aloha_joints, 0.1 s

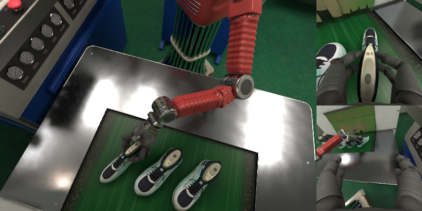R joints 60 30 -31 135 64 -81 120, 471 -14 321, 46 74 -49, 79 -59 -17, 126, tips 18 -74 147, 18 74 147, -18 74 147, -18 -74 147. L joints 35 49 -16 88 -147 61 -63, 679 521 59, 70 18 -69, 25 -97 0, 24, tips 18 21 144, 18 -19 144, -18 -27 145, -18 27 145. Torso joints 321. Camera 654 645 753, -22 -33 -92, -88 48 4
[0.608, 0.855, -0.279, 1.533, -2.566, 1.058, -1.108, 0.19, 0.018, 0.021, 0.144, 0.018, -0.019, 0.144, -0.018, -0.027, 0.145, -0.018, 0.027, 0.145, 1.044, 0.525, -0.536, 2.357, 1.120, -1.421, 2.089, 1.00, 0.018, -0.074, 0.147, 0.018, 0.074, 0.147, -0.018, 0.074, 0.147, -0.018, -0.074, 0.147, 0.321]

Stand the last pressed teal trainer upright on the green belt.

[0.600, 0.853, -0.280, 1.531, -2.573, 1.047, -1.104, 0.06, 0.018, 0.019, 0.143, 0.018, -0.014, 0.143, -0.018, -0.022, 0.145, -0.018, 0.021, 0.144, 1.043, 0.525, -0.536, 2.357, 1.119, -1.420, 2.089, 1.00, 0.018, -0.074, 0.147, 0.018, 0.074, 0.147, -0.018, 0.074, 0.147, -0.018, -0.074, 0.147, 0.322]
